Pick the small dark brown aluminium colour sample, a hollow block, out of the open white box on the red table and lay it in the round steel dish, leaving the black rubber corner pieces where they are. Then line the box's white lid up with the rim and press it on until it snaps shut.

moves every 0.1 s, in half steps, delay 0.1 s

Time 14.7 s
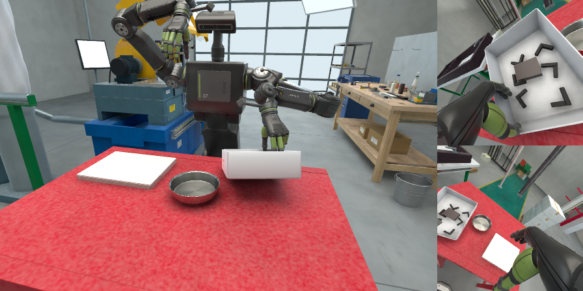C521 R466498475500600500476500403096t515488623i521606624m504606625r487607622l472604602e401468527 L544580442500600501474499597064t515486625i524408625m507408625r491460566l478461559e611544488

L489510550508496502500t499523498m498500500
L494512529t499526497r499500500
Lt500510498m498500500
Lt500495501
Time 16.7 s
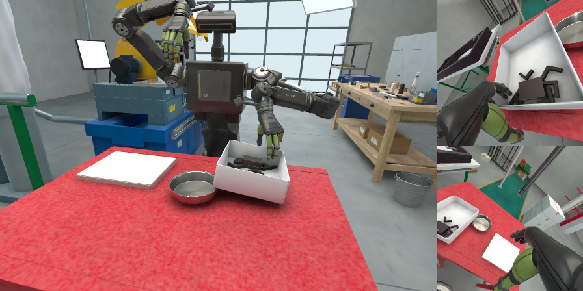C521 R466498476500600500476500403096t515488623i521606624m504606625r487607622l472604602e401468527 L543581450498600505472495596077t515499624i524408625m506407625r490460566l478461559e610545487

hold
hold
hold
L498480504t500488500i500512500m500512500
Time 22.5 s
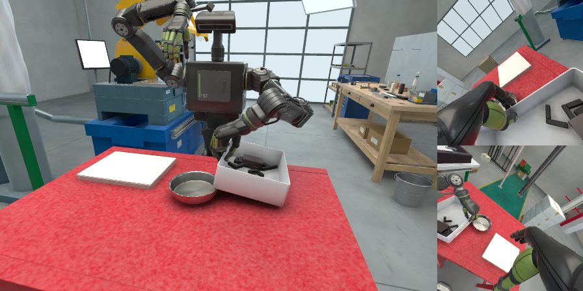C521 R466498476500600500476500403096t515488623i521606624m504606625r487607622l472604602e401468527 L502572415485599504596515479003t515464625i524446626m506445626r490460566l478461559e574547464

Lt500495500m500501499
Lt500493497i499506498m500504497
Lt501487494i498510497m499508495r500500497l501499498
Lt502481491i497513495m499511494
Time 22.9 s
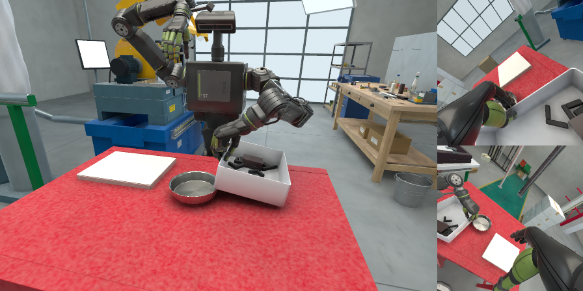C521 R466498476500600500476500403096t515488623i521606624m504606625r487607622l472604602e401468527 L502572415485599504596515479000t515461624i524447626m507447625r490460565l478461559e574547464

Lt502481492i497511496m499510495r500500497l501499497
Li498510496r500500497
L501494502l500500498
L503490501r500500497l500500498
L505486497
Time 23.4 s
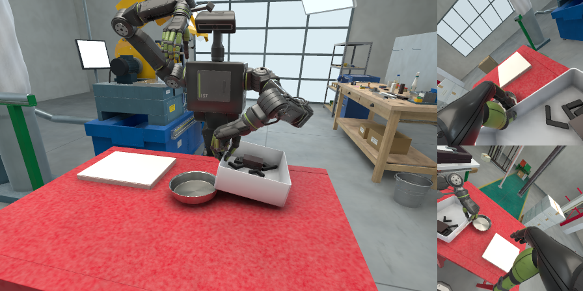C521 R466498476500600500476500403096t515488623i521606624m504606625r487607622l472604602e401468527 L503572415485599504597515479000t515461624i524449626m507448625r490460561l479460555e574547463

L509486492m499508496r500499497l500499498
L515490487498500501500
L521496484r500499498l500499498
L523496480
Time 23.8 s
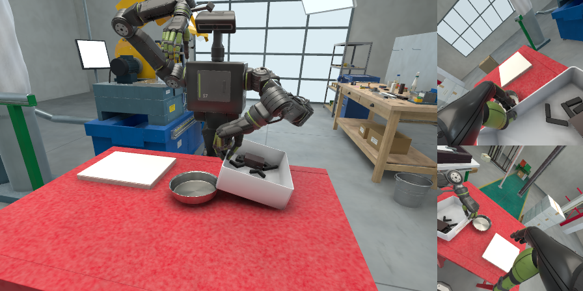C521 R466498476500600500476500403096t515488623i521606624m504606625r487607622l472604602e401468527 L505571413485599504596516479000t515461624i524449625m506449625r490459558l478459553e573546463

L523498480499500498500
L515508487498500492500r500499499l500499499
L509518495498500488500
L502520499496498484500
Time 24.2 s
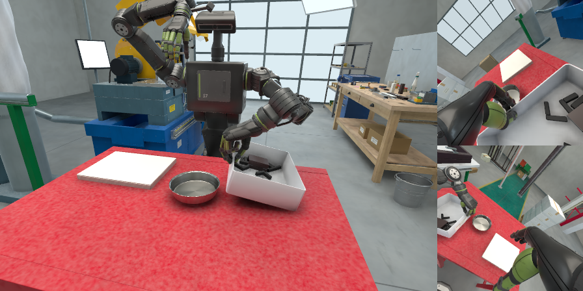C521 R466498476500600500476500403096t515488623i521606624m504606625r487607622l472604602e401468527 L509572408487599503597513479000t516462624i525448626m506449625r490459557l478458552e572544462

L500522500496498484500t501480492r499498499
L499518503495498487500
L499512503497498490500
L501504502
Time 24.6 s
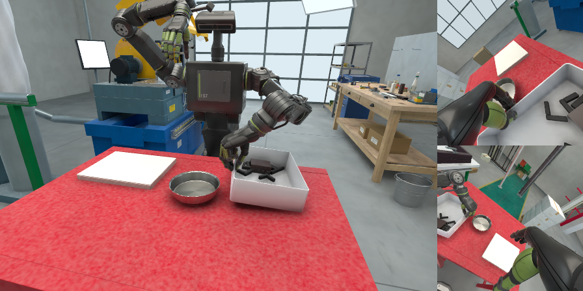C521 R466498476500600500476500403096t515488623i521606624m504606625r487607622l472604602e401468527 L510577408497600500598503480000t516462624i525448626m506449625r490457556l478458551e571544462

hold
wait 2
L501498502
L501500497
L499502494
